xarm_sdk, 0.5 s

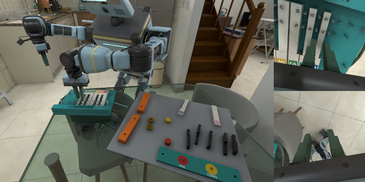R 419 -352 136, -1 0 -100, -47 -88 0, 32. L 506 -30 42, 0 -1 -100, 42 -91 1, 15. Base. Camera 940 481 479, -77 -33 -55, -41 91 2
right.set_servo_cartesian([419.2, -351.5, 136.4, 179.8, 0.3, -28.1])
right.set_gripper_position(247)
left.set_servo_cartesian([505.7, -29.8, 41.9, 179.5, 0.3, 24.7])
left.set_gripper_position(113)
base.move(0.0, 0.0, 0.0)

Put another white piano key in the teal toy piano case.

left.set_servo_cartesian([488.3, 21.0, 79.8, 179.4, 0.3, 21.7])
left.set_gripper_position(244)
base.move(0.0, 0.1, 0.0)
